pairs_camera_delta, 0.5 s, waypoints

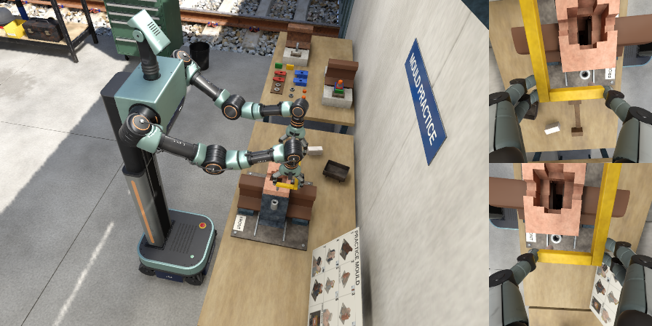R 188 90 1484, 0 58 82, 100 6 -4, 90, tips 0 -54 146, 12 55 147, -12 52 146. L 230 -58 1624, -6 78 62, -94 -24 22, 90, tips 0 54 146, 12 -54 147, -12 -51 147. Base. Camera 1469, 2 -68 -73

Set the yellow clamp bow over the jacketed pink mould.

R: position x=-4 y=+45 z=+50 rotation rx=+0.0 ry=+0.1 rz=-0.3 grip=-15 thumb thumb_x=+0 thumb_y=+42 thumb_z=-8 index index_x=+0 index_y=-33 index_z=-3 middle middle_x=+0 middle_y=-36 middle_z=-5 | L: position x=-4 y=+45 z=+51 rotation rx=-0.2 ry=+0.1 rz=-0.1 grip=-15 thumb thumb_x=+0 thumb_y=-43 thumb_z=-8 index index_x=+0 index_y=+35 index_z=-3 middle middle_x=+0 middle_y=+34 middle_z=-4 | base forward=+0 left=+0 turn_left=+0.0
